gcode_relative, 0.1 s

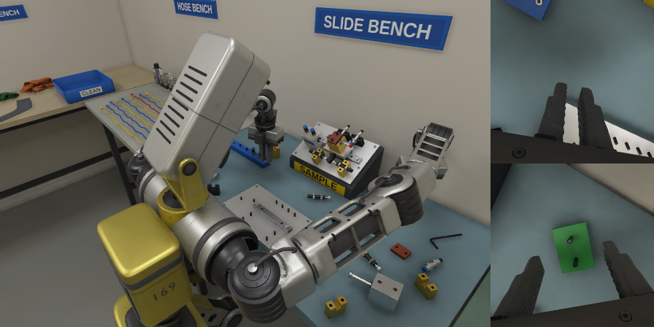R 659 -190 71, 18 17 -97, 69 -73 0, 62. L 439 200 94, 0 -1 -100, 28 -96 1, 14. Base. Camera -136 -461 659, 49 67 -55, 78 -62 -6

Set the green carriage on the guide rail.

T2 G91 G1 X12.8 Y22.4 Z0.4 A0.0 B0.0 C10.2 S13.7
